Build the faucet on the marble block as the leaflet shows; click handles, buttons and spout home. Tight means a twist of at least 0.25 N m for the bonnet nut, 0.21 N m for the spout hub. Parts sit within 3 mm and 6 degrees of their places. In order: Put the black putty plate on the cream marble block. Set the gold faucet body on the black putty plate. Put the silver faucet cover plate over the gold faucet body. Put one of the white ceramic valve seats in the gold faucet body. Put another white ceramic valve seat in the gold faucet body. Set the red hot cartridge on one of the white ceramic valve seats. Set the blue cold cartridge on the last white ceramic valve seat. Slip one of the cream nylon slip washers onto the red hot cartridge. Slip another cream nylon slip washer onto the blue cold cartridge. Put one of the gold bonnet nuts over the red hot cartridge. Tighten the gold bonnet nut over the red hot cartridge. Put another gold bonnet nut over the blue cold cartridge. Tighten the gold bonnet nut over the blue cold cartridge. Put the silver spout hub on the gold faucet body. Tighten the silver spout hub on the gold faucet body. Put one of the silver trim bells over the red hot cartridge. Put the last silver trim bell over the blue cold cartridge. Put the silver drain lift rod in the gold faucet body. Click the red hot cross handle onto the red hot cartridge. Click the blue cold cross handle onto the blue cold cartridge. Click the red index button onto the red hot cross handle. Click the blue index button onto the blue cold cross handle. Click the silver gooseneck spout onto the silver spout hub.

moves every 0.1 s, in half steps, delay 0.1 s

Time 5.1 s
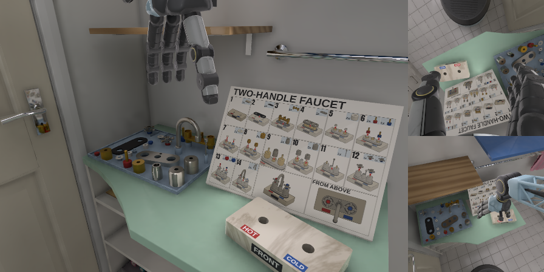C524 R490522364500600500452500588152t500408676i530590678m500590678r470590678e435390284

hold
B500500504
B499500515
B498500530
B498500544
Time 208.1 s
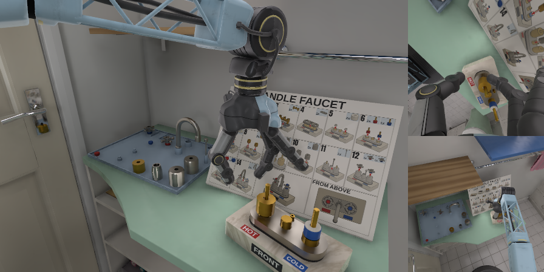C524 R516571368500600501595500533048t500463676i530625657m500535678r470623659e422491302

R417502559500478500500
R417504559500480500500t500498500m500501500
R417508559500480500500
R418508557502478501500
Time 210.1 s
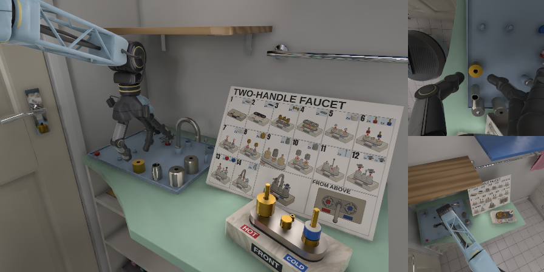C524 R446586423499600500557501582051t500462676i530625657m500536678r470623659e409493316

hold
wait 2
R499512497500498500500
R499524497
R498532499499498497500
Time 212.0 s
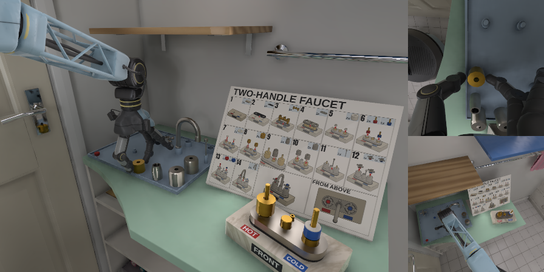C524 R446596422499600500556500583040t500467676i530625657m500531678r470622659e410494318

Rt500505500m500496500
Rt500505500m500501500
Rt500504498i500498502m500493498r500502498
Rt500509497i500494505m500485496r500498502
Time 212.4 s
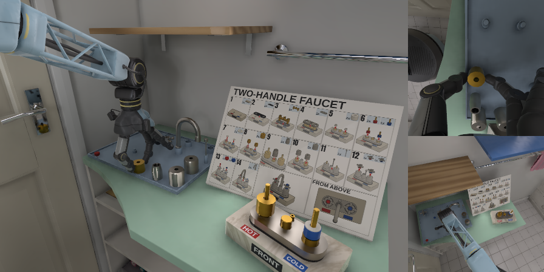C524 R446596422499600500556500583035t500471676i530625657m500530678r470622659e410494318

Rt500512496i500493506m500478493r500494505
Ri500493506r500492507
Rt500513496i500492506m500479493r500492506
Ri500492506r500493505
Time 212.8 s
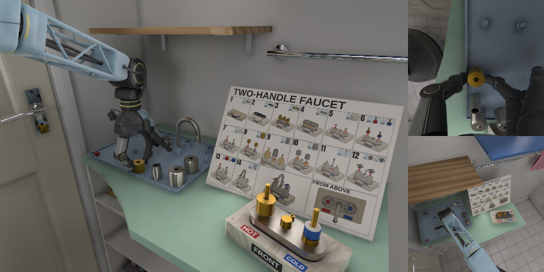C524 R446596422499600500556500583033t500471676i530618663m500527678r470614666e410494318

Ri500492506r500494504
R502496501i500492505r500494504
R503482497
R507466492500498500500i500497502r500496502
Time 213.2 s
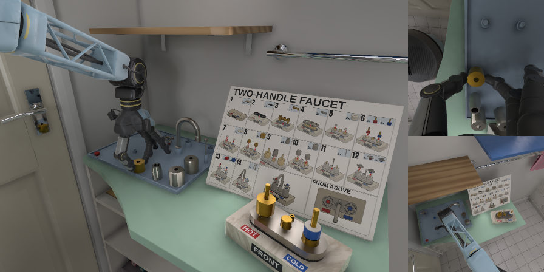C524 R446595422499600500556500583033t500471676i530606671m500527678r470607671e410494318

R519454481500496500500i500496502
R534448469500494500500
R547448453500492500500i500498501r500496502
R557448443500490500500i500497501r500495502
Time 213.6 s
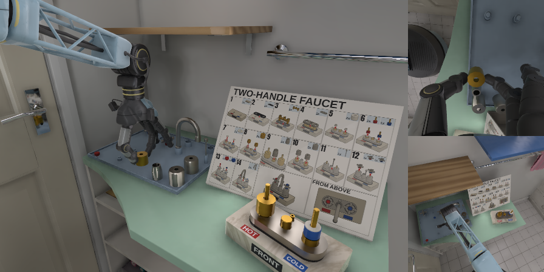C524 R453584416499600500552500586033t500471676i530602673m500527678r470603673e410492311

R567454438500488500500
R571458437500488500500i500496502r500496502
R574464436498488499500i500496502r500495502
R575468434498488499500
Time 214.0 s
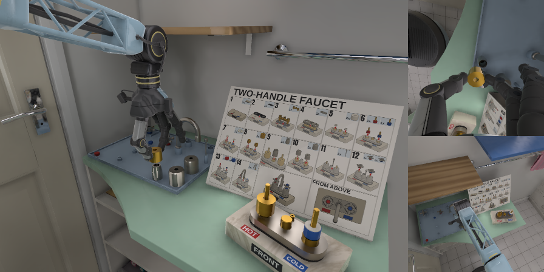C524 R468575402499600501544500590033t500471676i530598675m500527678r470597675e411489303

R575474434498490499500
R577476435500490500500
R578476436500488500500i500498500
R578476436498488499500
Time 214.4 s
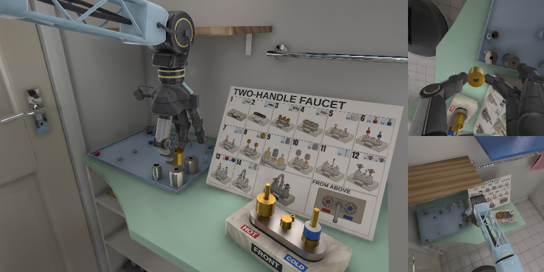C524 R484570388499600501536500593033t500471676i530595676m500527678r470594676e413489298

R578478436498490499500
R578482436498490499500
R578482436498488499500
R580482436500488500500
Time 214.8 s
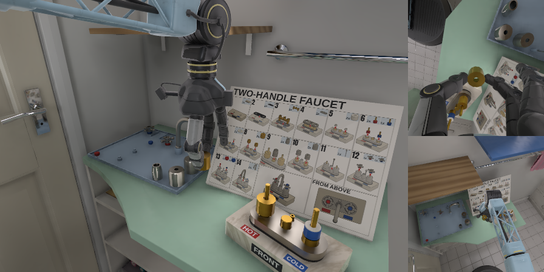C524 R502565374499600500527500596033t500471676i530594676m500527678r470594676e417489297

R580482436500490500500
R580484436499490497500
R578488436499488497500e527508507
R579488434498488499500
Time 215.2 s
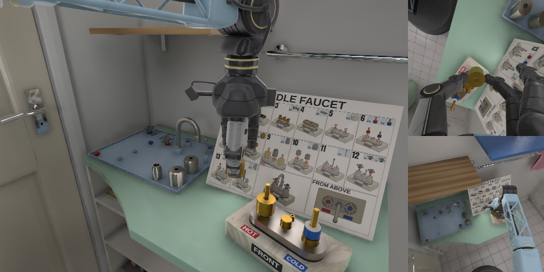C524 R519562360499600500519500598033t500471676i530594676m500527678r470594676e423491297

R580488436498490499500
R581490434500490500500
R575494439501490498500
R569498445498490499500
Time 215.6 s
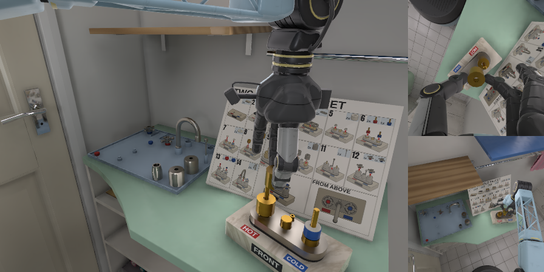C524 R534560347499600500512500599033t500471676i530594676m500527678r470594676e430493298

R558502454498492499500
R548506463501494498500
R530512474501496498500
R518520485
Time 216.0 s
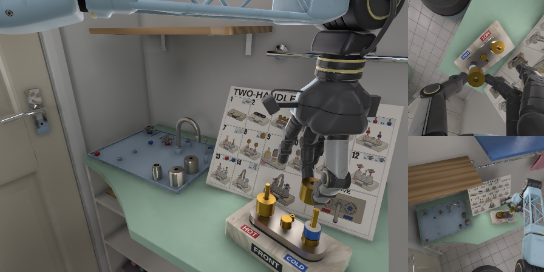C524 R547561337499600500506500600033t500471676i530594676m500527678r470594676e439496298

R506528496
R501532498
R500530500
R500528500
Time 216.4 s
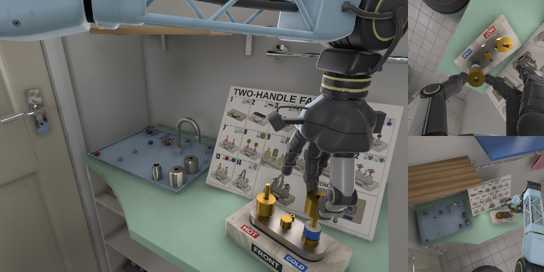C524 R548567337499600500506500600033t500471676i530594676m500527678r470594676e440496298

R499516502
hold
hold
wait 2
R499502497
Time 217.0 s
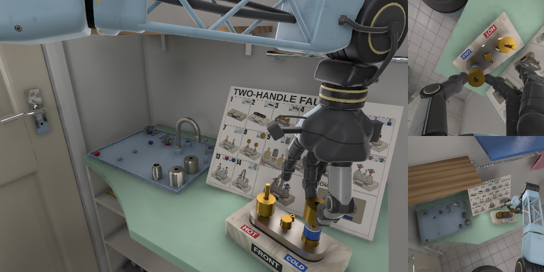C524 R548570337499600500506500600033t500471676i530594676m500527678r470594676e440496298

R497504495502500501500
R497506495
R499508497503500499500
R500510500
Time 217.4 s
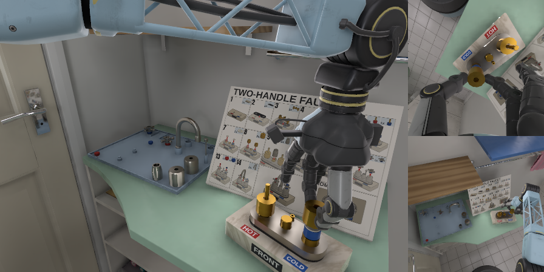C524 R547571336499600501506499600033t500471676i530594676m500527678r470594676e439496298

R501508498
R500510500
R500510500
R500512500
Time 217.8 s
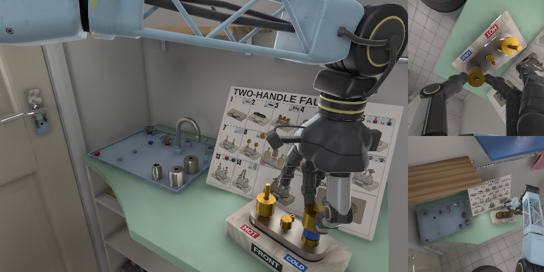C524 R547573336499600502506498600033t500471676i530594676m500527678r470594676e439496298

R500512500
R500510500
R500510500
R498510499
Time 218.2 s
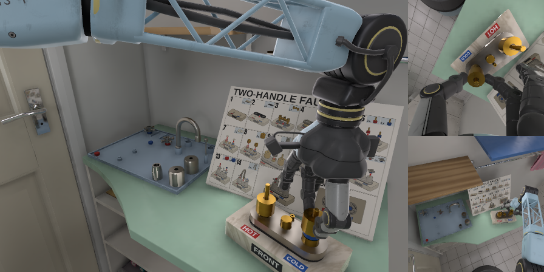C524 R547576336500600502506498600033t500471676i530594676m500527678r470594676e439496298

R498512499
R500510500
R500510500
R500510500
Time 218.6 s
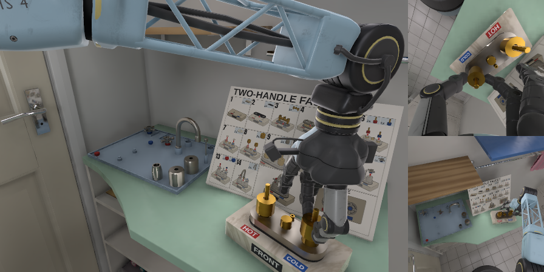C524 R547578336499600502506498600033t500471676i530594676m500527678r470594676e439496298

R500510500
hold
R500500500
R500500500
hold
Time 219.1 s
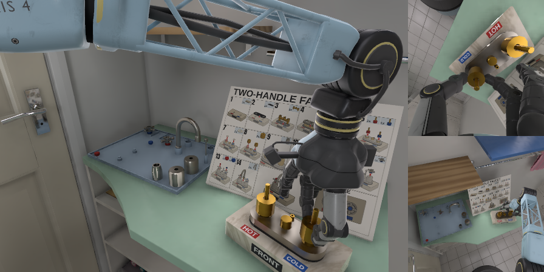C524 R547579336500600502506498600033t500471675i530594676m500527678r470594676e440496298

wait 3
R500500500497500501500
R499500502496506501500t500511497m500483495
R499500502498536499500t500509498m500485496
R499500502500568500500t500508498m500487496
R500500500500582500500t500507498m500488497
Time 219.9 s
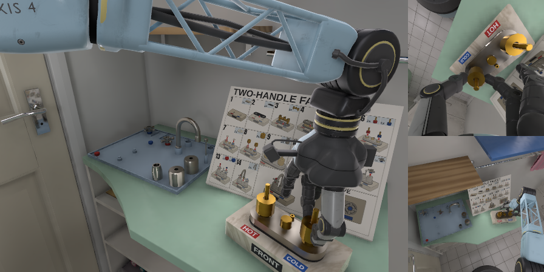C524 R547579336499600500517500599033t500471676i530594676m500527678r470594676e440496299

R500500500500584500500t500507498m500490497
R498500499500584500500t500506498m500491497
R500500500500584500500m500491498
R500500500500584500500r500501500
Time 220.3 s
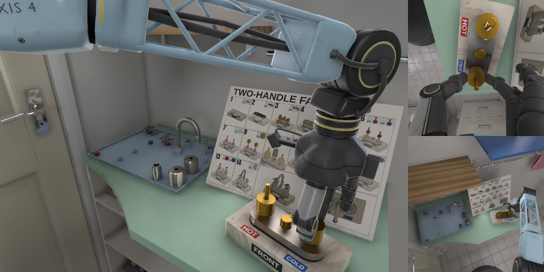C524 R547580336499600500572500569034t500471676i530594676m500528678r470594676e439497302

R500500500500584500500t500507498m500488497
R500500500500584500500t500508498
R500500500500584500500
R500500500500584500500r500499500
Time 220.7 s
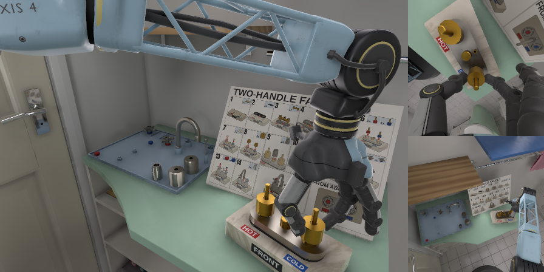C524 R547580336500600501599500512033t500471676i530594676m500528678r470595676e438497305

R500500500500584500500
R498500499500584500500t500507498m500490497
R498500499500584500500
R500500500500584500500
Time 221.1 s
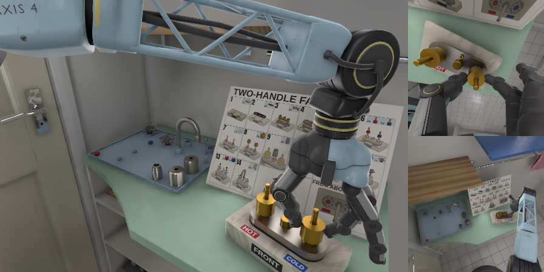C524 R547580336500600501587500451034t500471676i530594676m500528678r470594676e436498308

R500500500500584500500
R500498500500584500500m500489497
R500498500500584500500
R500500500500586500500
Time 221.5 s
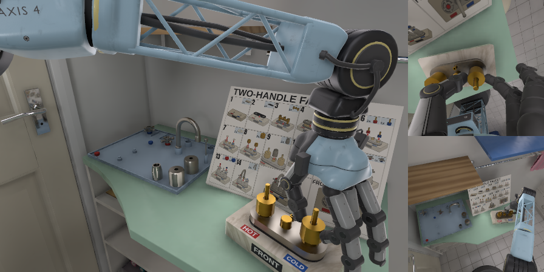C524 R547580336500600501540501408034t500471676i530594676m500528678r470594676e435498312

R498498499500588500500e492510531
R498498499500588500500
R499498502500586500500
R500498500500586500500
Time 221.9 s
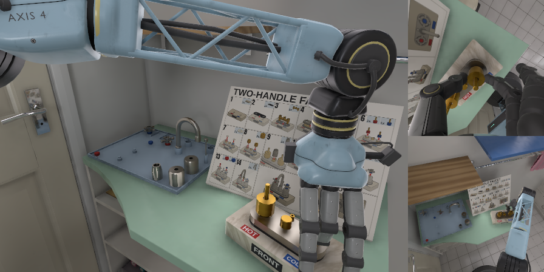C524 R547580336501600500467501406034t500470676i530594676m500527678r470594676e433501319

R500498500500588500500
R500498500500576500500t500505499m500494498
R500500500500542500500t500501500m500499500
Rt500499500m500501500
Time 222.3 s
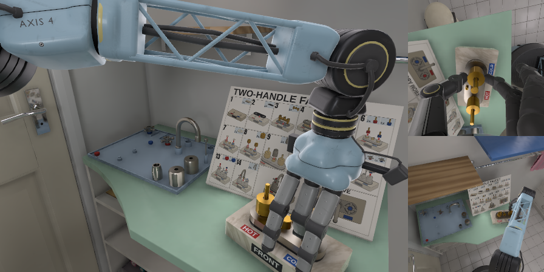C524 R547580336500600500420500440034t500470676i530594676m500528678r470594676e433503324

hold
R498500499498484499500t500499500m500501500
R498500499498450499500t500499500m500501500
R500500500500422500500t500495500i500502499m500504500r500502499
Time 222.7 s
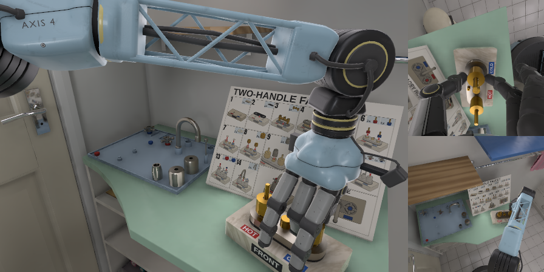C524 R547580336501600499425500434037t500468676i530594676m500529678r470594676e432502323

R501500498500412500500
R500500500500410500500i500504499r500504498
R500498500499412502500i500516492r500514492
R500500500499414502500i500520488r500517491
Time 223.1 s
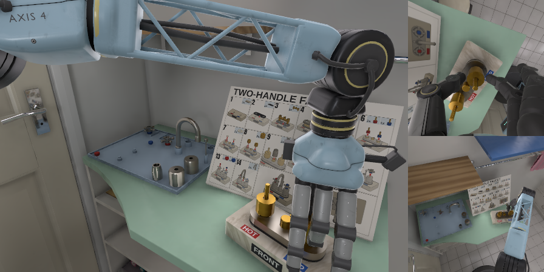C524 R547580336501600500482500402045t500464676i530598674m500533678r470597675e434500316

R500500500500414500500i500517489r500516490
R498500499500414500500i500514490r500513491
R500500500500416500500i500509493r500512491
R500500500502416501500i500505495
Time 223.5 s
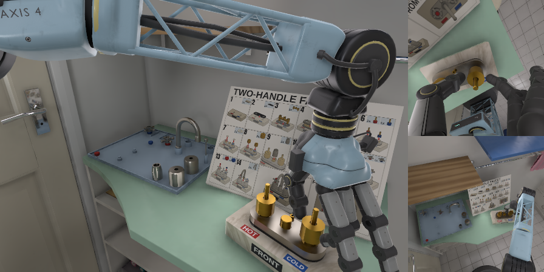C524 R547580336501600500539500408046t500464676i530619662m500533678r470615664e435499312

R500498500502414501500i500502498r500505496
R500500500500414500500i500505496
R500500500500416500500i500505496
R501500498500416500500i500503497
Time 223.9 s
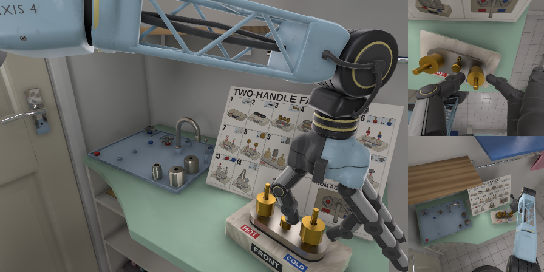C524 R547580336500600501591500458046t500464676i530623658m500533678r470624658e436497307

R501500498500416500500
R500500500500416500500i500501499
R500500500500414500500i500503497
R500500500500414500500
